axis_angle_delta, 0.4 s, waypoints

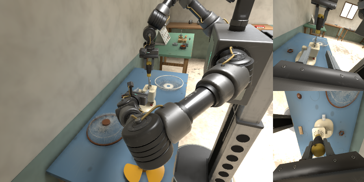R 456 -33 334, 0 0 -100, 98 19 0, 33. L 440 140 271, 0 -98 -18, -100 0 0, 50. Base. Camera 206 800 728, 32 -78 -55, -93 -36 -3

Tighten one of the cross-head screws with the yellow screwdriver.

right position: 0.1 0.0 -0.6; rotation: 0.00 0.00 1.00 27.5; gripper: 2.0
left position: 0.0 0.0 0.0; rotation: -0.07 -0.94 0.33 0.1
base: 0.0 0.0 0.0
